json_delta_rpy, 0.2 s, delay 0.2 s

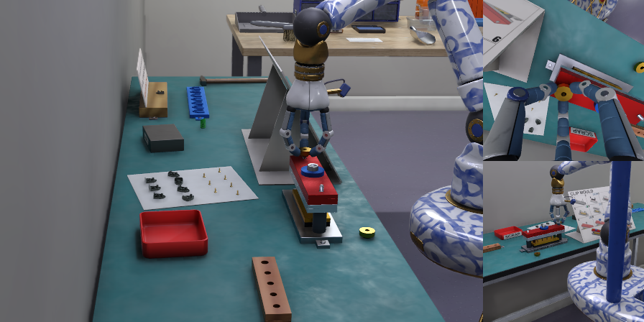R 459 -47 116, 1 0 -100, 25 97 0, 23, tips 0 -20 146, 17 10 146, -17 9 146. Base. Camera 941 1386 623, -22 -91 -34, -97 23 2

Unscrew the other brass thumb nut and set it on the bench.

{"arm": {"position": {"x": 0.1, "y": -0.4, "z": 1.3}, "rotation": {"roll": -0.5, "pitch": 0.0, "yaw": 18.3}, "grip": 0.06}}
